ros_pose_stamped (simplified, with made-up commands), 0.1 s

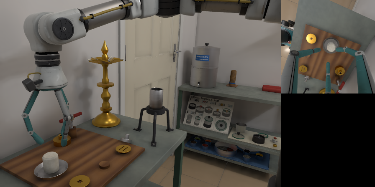R 574 189 113, -1 -1 -100, 99 -12 -1, 63, tips 0 -37 199, 33 19 200, -33 19 200. Camera 78 528 400, 52 -81 -27, -84 -55 2
pose: {position: {x: 0.5742, y: 0.1888, z: 0.1132}, orientation: {x: -0.749, y: -0.662, z: 0.008, w: 0.002}}
gripper: {position: 0.0627}
thumb: {thumb_x: 0.0000, thumb_y: -0.0374, thumb_z: 0.1992}
index: {index_x: 0.0329, index_y: 0.0189, index_z: 0.1997}
middle: {middle_x: -0.0326, middle_y: 0.0192, middle_z: 0.1995}

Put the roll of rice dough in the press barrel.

pose: {position: {x: 0.5791, y: 0.2078, z: 0.0901}, orientation: {x: -0.745, y: -0.667, z: 0.003, w: 0.001}}
gripper: {position: 0.0628}
index: {index_x: 0.0336, index_y: 0.0187, index_z: 0.1999}
middle: {middle_x: -0.0328, middle_y: 0.0192, middle_z: 0.1996}
